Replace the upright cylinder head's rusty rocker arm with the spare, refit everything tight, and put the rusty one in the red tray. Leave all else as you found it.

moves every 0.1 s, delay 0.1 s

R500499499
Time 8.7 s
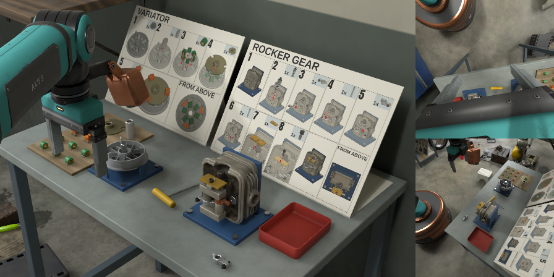C530 R443636464500600500423500564110

R504503506505501499500
R510511516512502498500
R518521529521503496500
R525529541528504495495
R531535548529505495500
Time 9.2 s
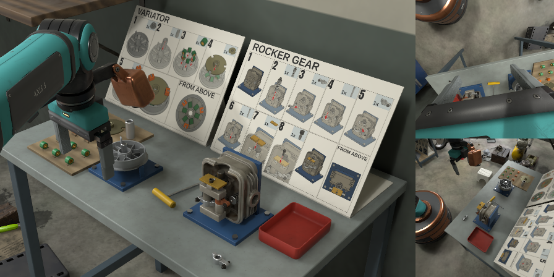C530 R447641471503599517424492565109

R534538552525505495489
R536541553519506495500
R536542553513506495495
R537543553509507491500
R538543552508509486496
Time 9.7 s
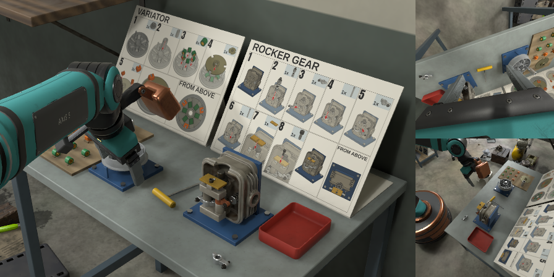C530 R461657492512591539428480567093

R539541549508510478500
R538536545509511472500
R533533539509509471500
R526532533508508473500
R518531523506505480500
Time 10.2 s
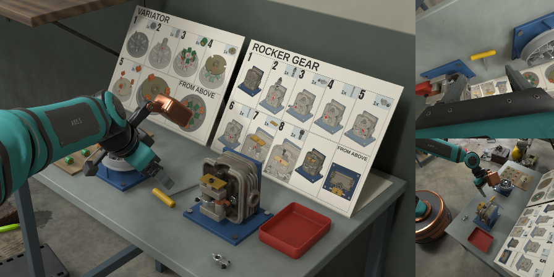C530 R475672509545578544434495575089

R510530513504503487497
R505523505
hold
hold
R500501499
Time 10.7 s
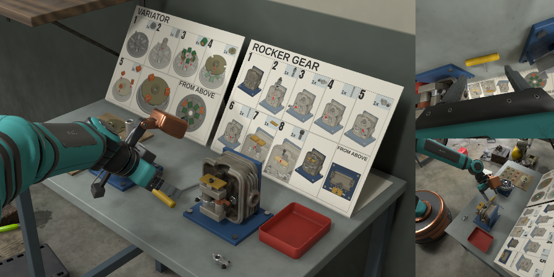C530 R477680513554571545436500577086

hold
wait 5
R500498498
R500497498
hold
hold
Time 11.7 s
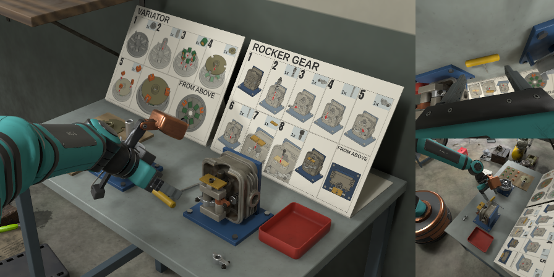C530 R477680513554571545436500577086

hold
R500499499
R500505499
R500511499
R500515499500501500500
R500514499
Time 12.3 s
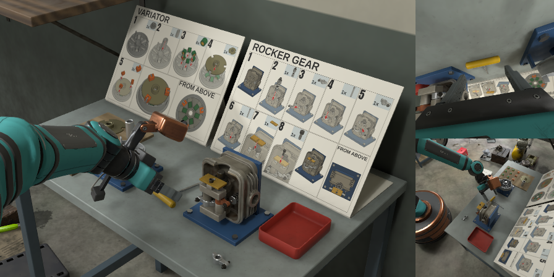C530 R477683513554571545436500577086

R500513499
R500512499
hold
hold
hold
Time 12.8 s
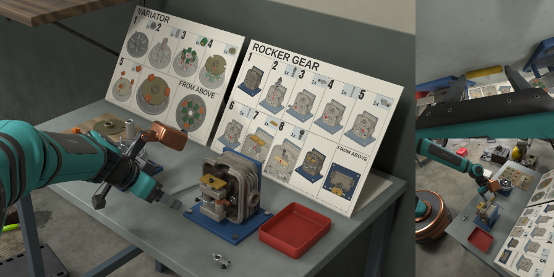C530 R477688513555571545436500577086

R500499498
R500499498500500500479
hold
hold
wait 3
R501486499
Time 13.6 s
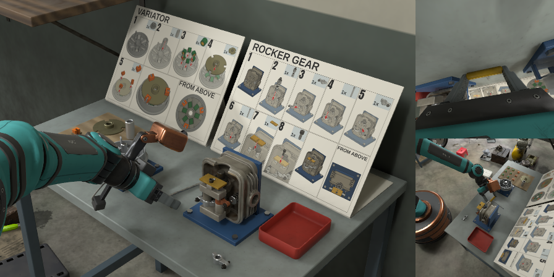C530 R477688512555571545436500577075

R502472498
R505454494
R509443489
R513435486
R515432483
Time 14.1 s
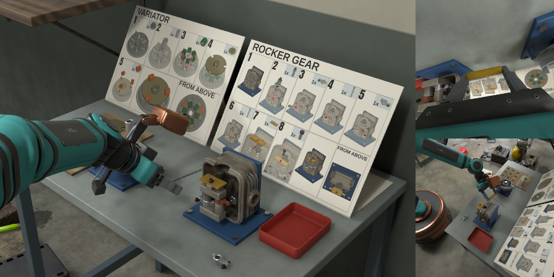C530 R479672510555571545436500577075

R517431482502502502500
R518432480504505504500
R522435476509511510500
R525439473514517516500
R529445468520524523500
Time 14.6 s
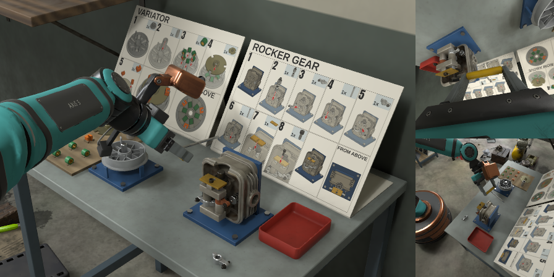C530 R487647503552572545444489582075

R531451467525530528500
R531457466528534532500
R529462468528537534500
R525467471527538535500
R521473476526538536500
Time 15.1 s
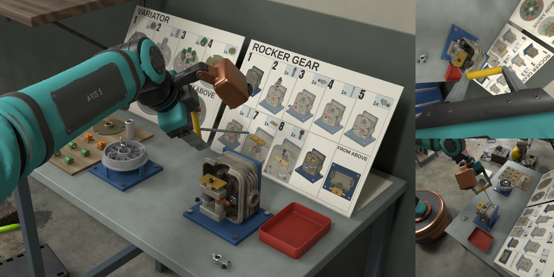C530 R499631491542576550498445584075

R515479482524539536500
R510484487522539537500
R505489492520539538500
R501493495519538539500
R500494497519538540500
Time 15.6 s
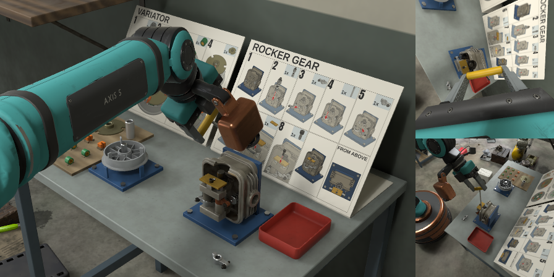C530 R503625486530578554565441548075

R499494498519538540500
R500494499519538540500
R499495499519538539500
R500498499517534535500
R500503499515529530500
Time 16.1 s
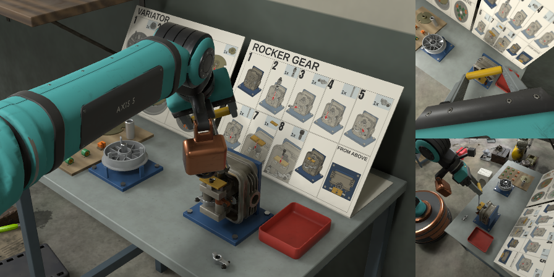C530 R503624486519576562598481494075

R500510499510520521500
R500514499
R500511499
hold
hold
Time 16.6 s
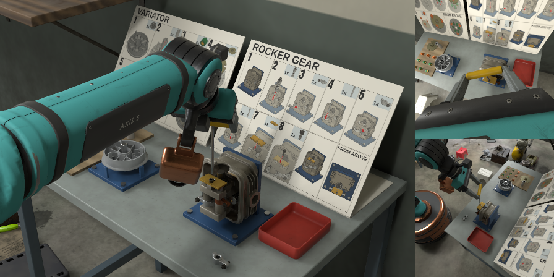C530 R503628486516574565597500476075

hold
R499499499
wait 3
R499501499
R499503499
R499504499
R499505499
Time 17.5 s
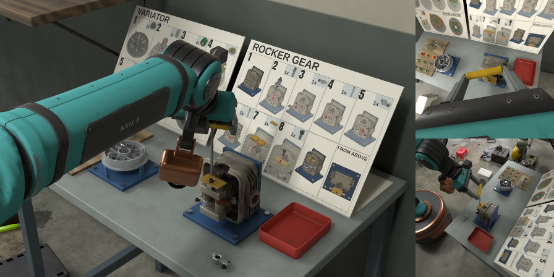C530 R503629486516574565597500476075

R499505499
R499505499
R499505499
R499505499
hold
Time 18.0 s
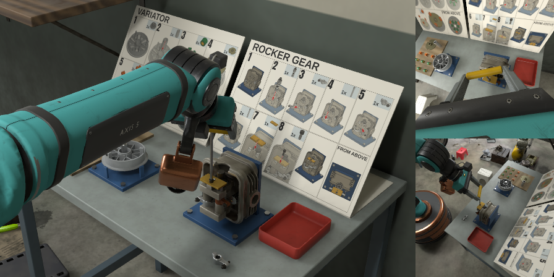C530 R502632486516574565597500476075

hold
hold
R500499499
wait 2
R500499499500493500500
R500499499500485500500
R500499499500479500500
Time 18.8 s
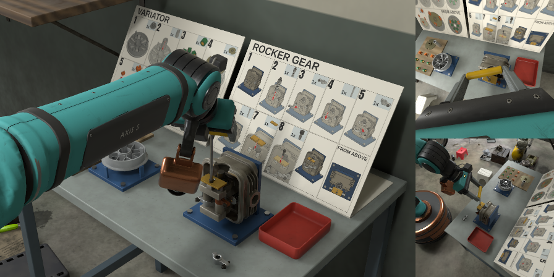C530 R502632486514574566598500479075

R500499499500476500500
R500498499500475500500
R499498499500475500500
R499499499500475499500
R499499499501475499500
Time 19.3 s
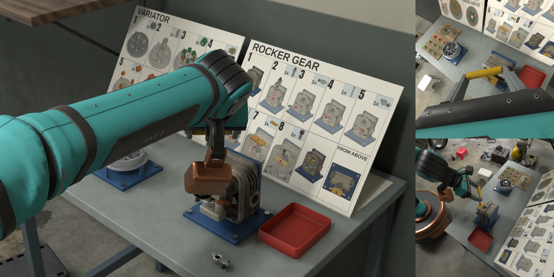C530 R503632486491574566599502511075

R500499499501475499500
R500499500501475500500
R500499500501475500500
R499499500501475499500
R499499500501475499500
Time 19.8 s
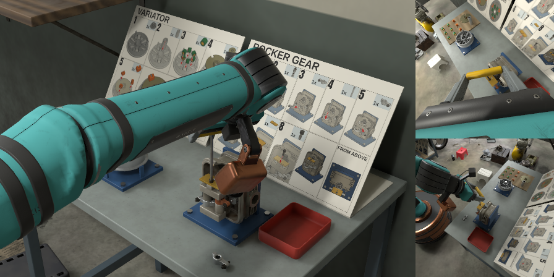C530 R503632486469574560590502544075

R499499500501476499500
R500499500500482500500
hold
hold
R499499499501499499500
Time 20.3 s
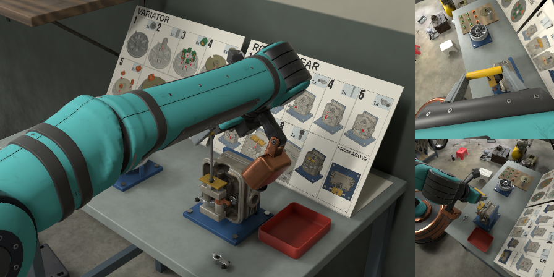C530 R503632486455574550576502565075

hold
hold
R499498500501506500500
R499496499501511500500
R498488499501511500500
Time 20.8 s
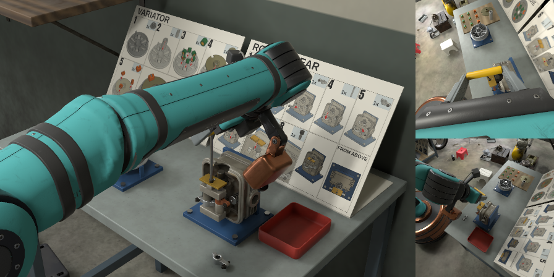C530 R502632486457574552577501564075

R494481500
R479481504500503499500
R463489509500500497500
R453504517501495490500
R451518525502489482500
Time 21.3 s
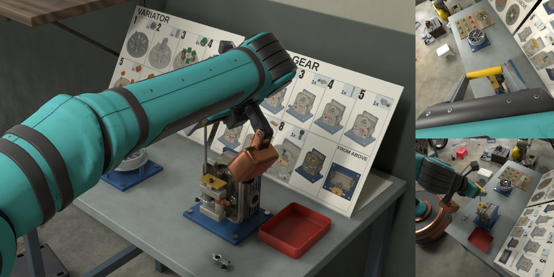C530 R496628488462574555582499557075

R457532532503484473500
R465540537504480467500
R471545540504478463500
R475547539504477461500
R479547536502475460500
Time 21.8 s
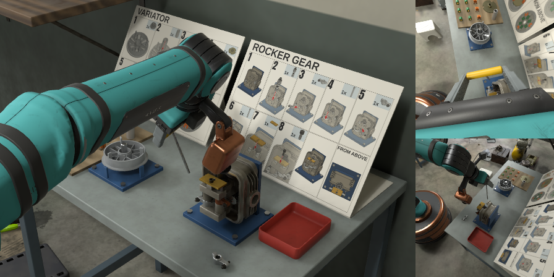C530 R481641501480583551560469574075

R483546530500474459500
R488545522497473459500
R493542514494473459500
R498539508491473459500
R502538504489474459500
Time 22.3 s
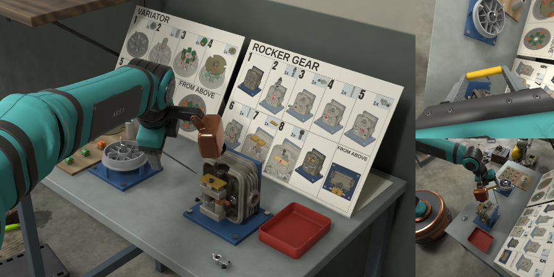C530 R475660511510588547508452587075

R503536502488474459500
R503535500488474460500
R503533500488474460500
R503533501488475462500
R502533501490478467500
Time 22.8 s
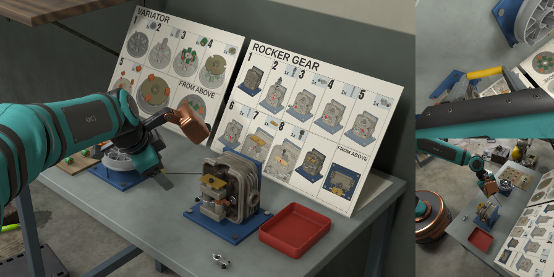C530 R476674512541581543455477586075

R501532501492483475500
R500528500496489484500
R501523499
R500516499
hold
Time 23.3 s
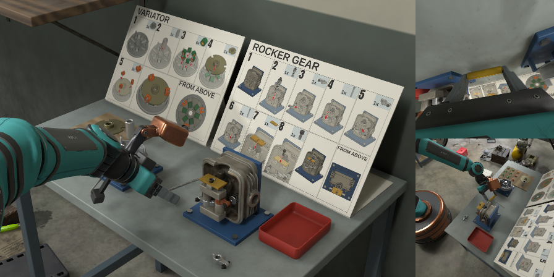C530 R477686513554571545436499577075

hold
hold
hold
R500498499500500500511
hold
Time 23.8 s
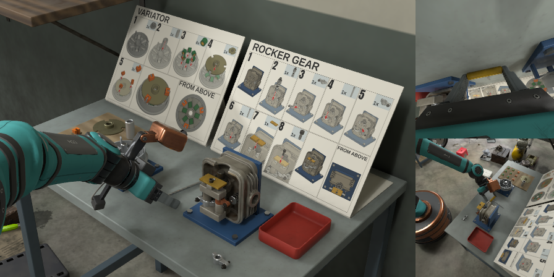C530 R477688513554571546436499577076

hold
hold
R500497498
R501486498500502501500
R501473496501505504500
R502465490505514512500
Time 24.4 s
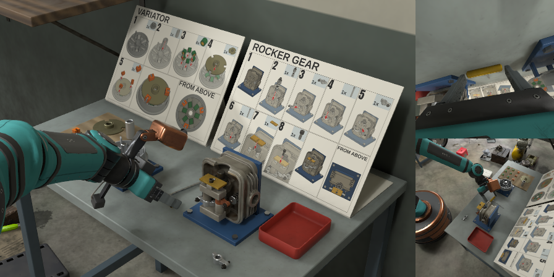C530 R477685512554571545438499578086

R502464484508524522500
R503466479511532529500
R503468477513536533488
R503469477513538534500
R503469477513539535486
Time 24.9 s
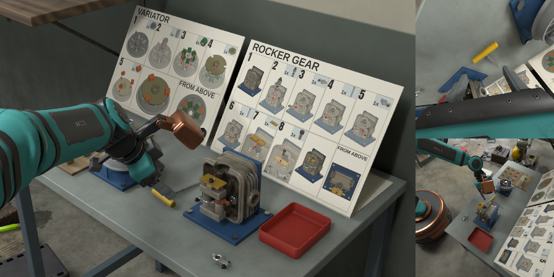C530 R478672505542583536478471593074

R506469476513541534500
R509470476512543532489
R514472475511546530500
R519473474509549528488
R524475474506551526500
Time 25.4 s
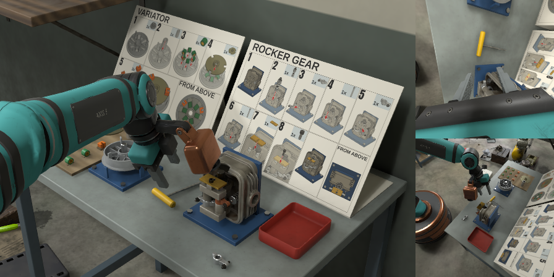C530 R483660495523592531554462575041

R527477475503552523489
R530478478499552521500
R530479481496552520491
R531480485492550518500
R531482487489549517496
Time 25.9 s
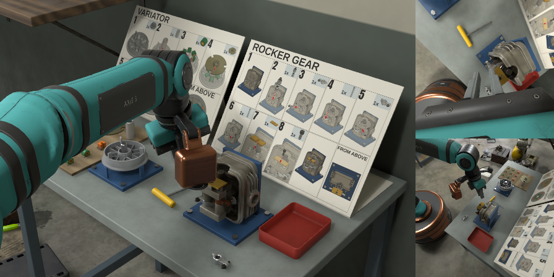C530 R493653488513597518595482527021

R529486490488545516500
R526493492488540514500
R518504494491528510500
R510513496495516506500
R504513497
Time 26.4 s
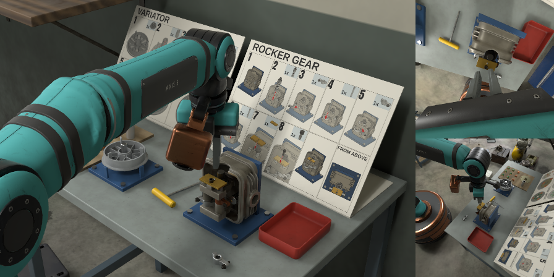C530 R502652486500600501598500479017

hold
hold
hold
hold
R500502500
R500505500
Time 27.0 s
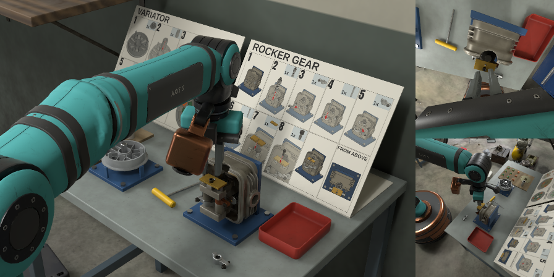C530 R502654486500600500597500478017

R500507500
R500508500
R500509500
R500510500
hold
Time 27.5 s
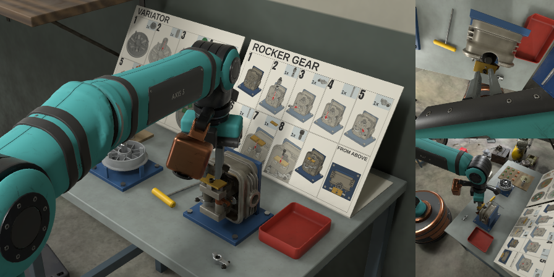C530 R502657486500600500598500478017

hold
hold
hold
R500499499499500500483
hold
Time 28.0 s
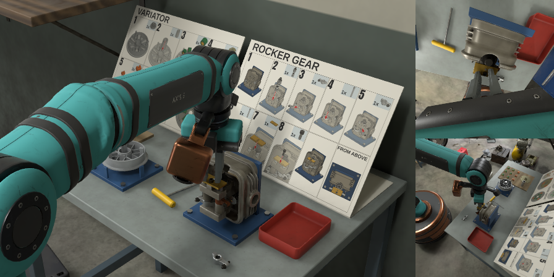C530 R502659486500600500598500478013

hold
hold
R500499498500487500500
R500499498501465500500
R500499498500444500500
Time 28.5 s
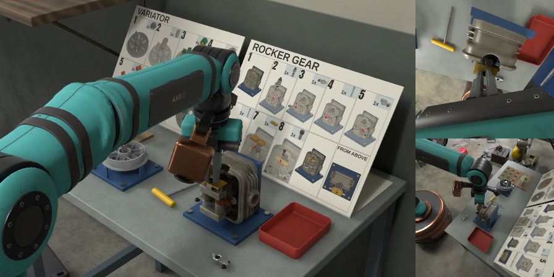C530 R502659486500600500599500489007

R500499498500431500500
R500499498500425500500
R500499498500423500500
R500499499500423499500
R501499499500423499500
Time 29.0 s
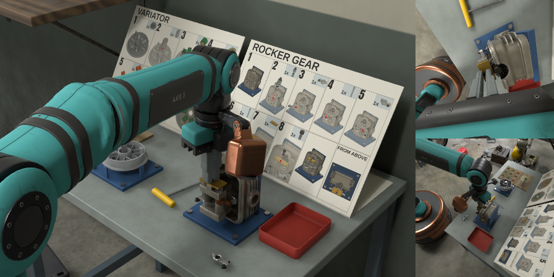C530 R502659486500600499556501583007

R501499499501423500500
R501499499501422500500
R501499499501422500500
R501499499501422500500
R501499499501423500500
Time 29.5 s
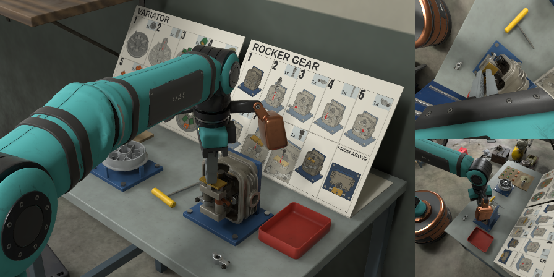C530 R502659486500600499466501594007

R501499500501423500500
R501499500501423500500
R501500500501423500500
R501500500501422500500
R501500500501422501500
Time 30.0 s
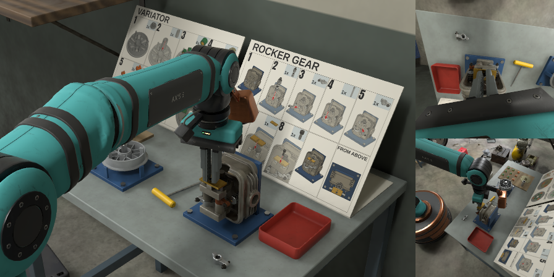C530 R502659486500600499402501518007

R500500500501422501500
R500500500501423501500
R500500500501423501500
R500500500500423500500
R500500500500423500500
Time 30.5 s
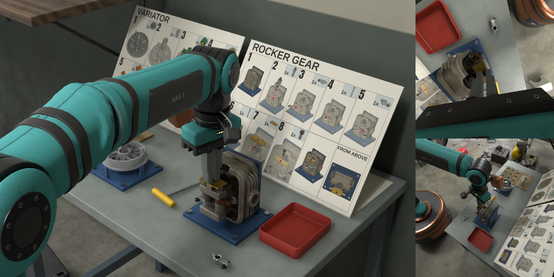C530 R503659486500600500435500424007

R500500500500422500500
R500500500500422501500
R499500499500422501500
R499500499500423500500
R499500499500423500500
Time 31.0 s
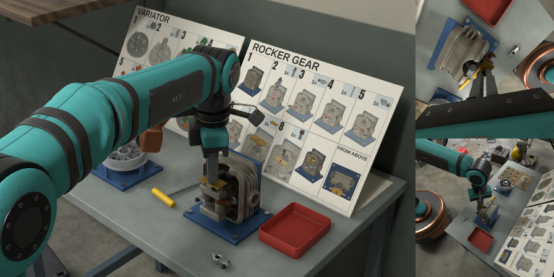C530 R503659486500600500544500410007

R499500499500435500500
R499500499499457500500
hold
hold
hold
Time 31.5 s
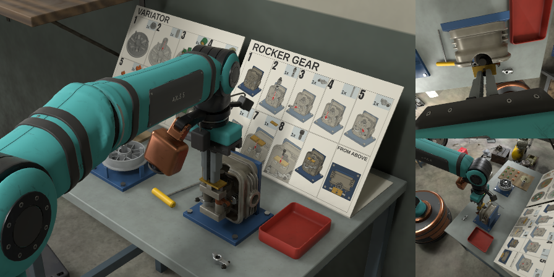C530 R503659486500600500580500440007

hold
hold
R500500499500501500510
R500500499500501500507
hold
hold
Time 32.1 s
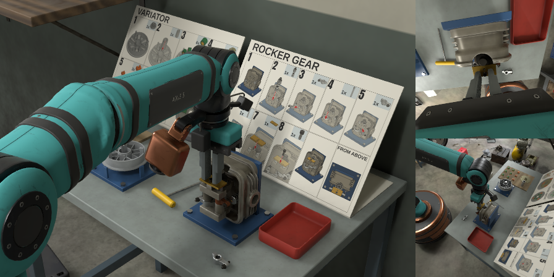C530 R502659486500600500580500440014

R500498498500512500500
R500498498501535500500
R500499499501556500500
R500499499501569500500
R500499499500575500500
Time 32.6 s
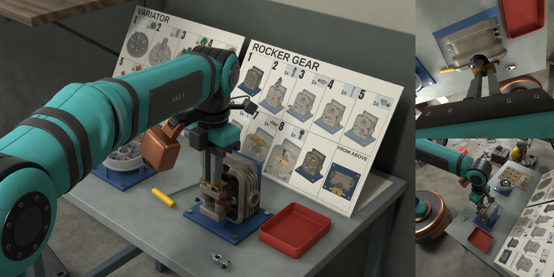C530 R503659486500600500553500415014

R500499499500577500500
R499498499500577500500
R499498499501577500500
R500498499501577500500
R500499498501578500500
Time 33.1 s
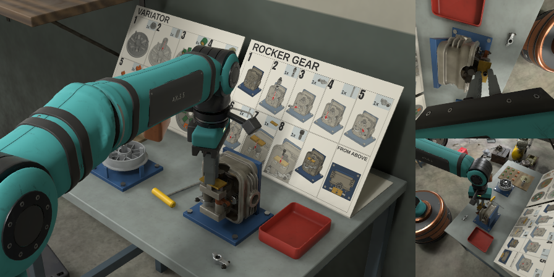C530 R502659486500600500454500411014

R500499498500578500500
R500499499500578500500
R500498499500577500500
R500499499500577499500
R500499499500577499500
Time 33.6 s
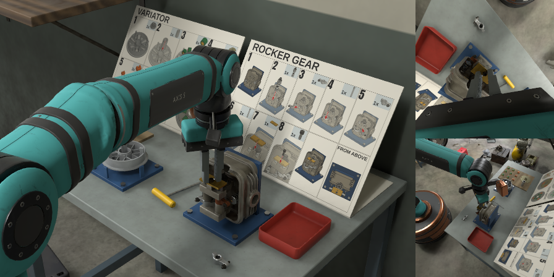C530 R503659486499600500400499495014

R499499499500577499500
R499498499500577499500
R500498499500578499500
R500498499500578499500
R500499499500578500500
